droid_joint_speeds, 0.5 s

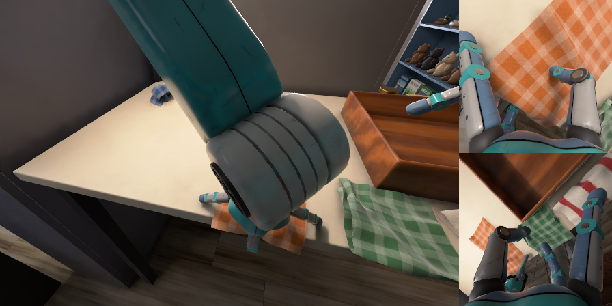R joints 102 68 -109 130 74 -58 -92, 401 -237 172, 28 0 -96, -96 2 -28, 26, tips 0 -20 123, 90 0 114, 0 20 123, -96 0 109. L joints 89 11 -113 108 -130 69 133, 340 18 2, 40 1 -91, 91 2 40, 65, tips 0 37 124, 95 0 110, 0 -41 124, -95 0 109. Torso joints 527. Base. Head 14 40. Camera 158 21 280, 74 19 -65, 25 -97 0

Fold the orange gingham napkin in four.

[0.00, 0.00, 0.00, 0.00, 0.00, 0.00, 0.00, 0.79, 0.000, 0.000, 0.000, 0.000, 0.000, 0.000, 0.000, 0.000, 0.000, 0.000, 0.000, 0.000, 0.00, -0.01, 0.01, 0.04, 0.00, 0.03, 0.03, 0.63, 0.000, -0.038, 0.000, 0.000, 0.000, 0.000, 0.000, -0.017, 0.001, 0.000, 0.000, 0.000, 0.000, 0.000, 0.000, 0.000, 0.00, 0.00]
